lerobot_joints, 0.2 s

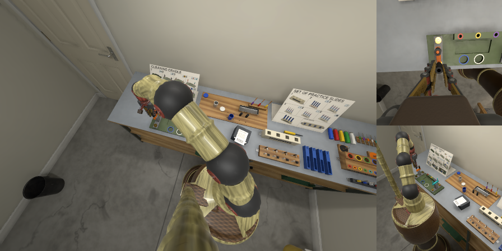R joints -60 38 26 69 0 47 58, 375 605 185, -1 0 -100, 4 -100 0, 17. Torso joints 409. Base. Camera 32 219 1015, 37 12 -92, 31 -95 0
{"j1.pos": -60.2, "j2.pos": 38.0, "j3.pos": 25.9, "j4.pos": 68.9, "j5.pos": 0.4, "j6.pos": 46.9, "j7.pos": 57.8, "grip.pos": 13, "t1.pos": 409.0, "forward.pos": 0.0, "left.pos": 0.0, "turn_left.pos": 0.0}

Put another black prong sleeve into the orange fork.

{"j1.pos": -60.2, "j2.pos": 39.2, "j3.pos": 26.5, "j4.pos": 68.5, "j5.pos": 0.4, "j6.pos": 45.4, "j7.pos": 57.8, "grip.pos": 7, "t1.pos": 409.0, "forward.pos": 0.0, "left.pos": -0.1, "turn_left.pos": 0.0}
